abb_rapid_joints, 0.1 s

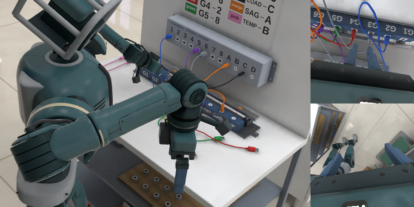R joints 7 122 20 110 -50 102 -152, 311 -366 412, 0 0 -100, 0 -100 0, 110. L joints 67 107 -99 127 13 -50 97, 365 541 123, 64 46 -61, -59 81 0, 25. Torso joints 488. Base. Camera 171 -1109 1090, 9 82 -56, 100 -5 8
T_ROB_R: MoveAbsJ [7.3,122.3,19.9,109.5,-49.6,101.9,-152.4], vmax, fine, tool0;
T_ROB_R: g_MoveTo 110.0;
T_ROB_L: MoveAbsJ [66.9,106.6,-98.7,127.0,12.9,-50.0,97.4], vmax, fine, tool0;
T_ROB_L: g_MoveTo 24.8;
Set_torso [488.0];
Set_base [0.0,0.0,0.0];

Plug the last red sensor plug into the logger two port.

T_ROB_R: MoveAbsJ [7.2,122.4,20.0,109.5,-49.5,101.8,-152.4], vmax, fine, tool0;
T_ROB_L: MoveAbsJ [66.1,101.8,-93.1,128.3,21.0,-51.0,88.3], vmax, fine, tool0;
